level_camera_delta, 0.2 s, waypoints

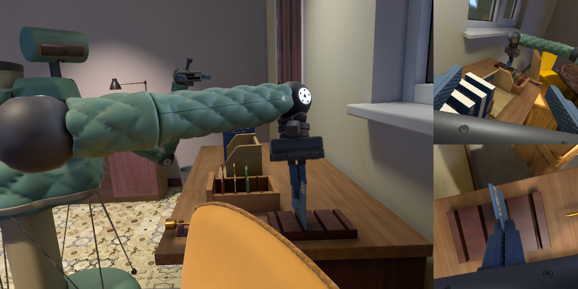R 165 247 597, -1 94 -33, -100 0 4, 2. L -90 -32 1353, 44 7 -90, -90 -3 -44, 110. Base. Camera 337, -1 21 98, 100 7 0

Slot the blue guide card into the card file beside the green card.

R492463519500500500498 L500500500500500500500 B500500500
